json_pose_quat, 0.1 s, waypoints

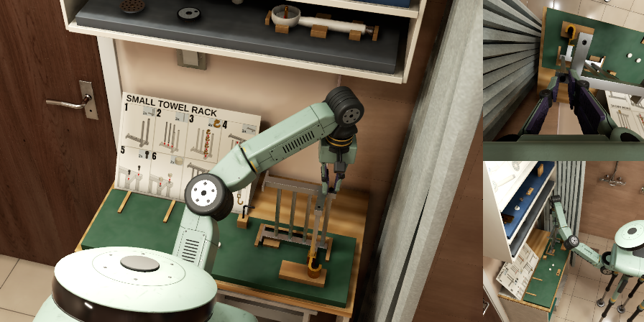R 733 -261 280, 0 0 -100, -17 99 0, 17. Base. Camera -354 -265 1375, 71 15 -69, 22 -97 1
{"arm": {"position": [0.733, -0.261, 0.280], "rotation": [0.002, 0.085, -0.996, -0.001], "gripper": 0.017}, "base": [0.000, 0.000, 0.000]}

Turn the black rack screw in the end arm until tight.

{"arm": {"position": [0.734, -0.259, 0.280], "rotation": [0.001, 0.245, -0.970, 0.001]}}
